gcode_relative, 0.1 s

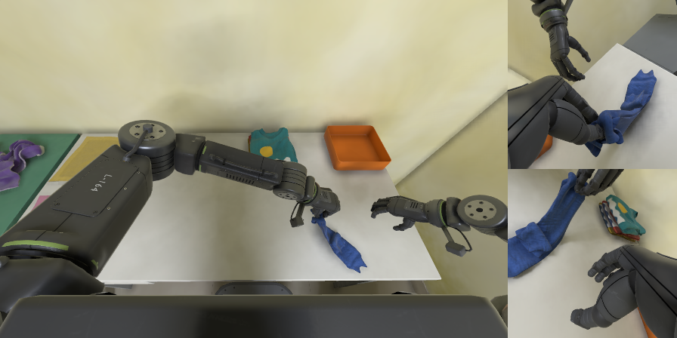R 323 -388 882, 0 0 -100, 64 76 0, 49, tips 13 9 104, 18 70 105, 4 70 105, -11 70 102, -23 72 92. L 332 -198 905, 0 -11 -99, 0 99 -11, 2, tips 10 -27 106, 14 -42 105, 4 -43 105, -11 -39 103, -23 -40 92. Base. Head 0 54. Camera 125 -3 1423, 58 0 -81, 0 -100 0

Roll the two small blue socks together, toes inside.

T2 G91 G1 X2.9 Y0.6 Z12.3 A-1.3 B0.1 C0.0 S0.0
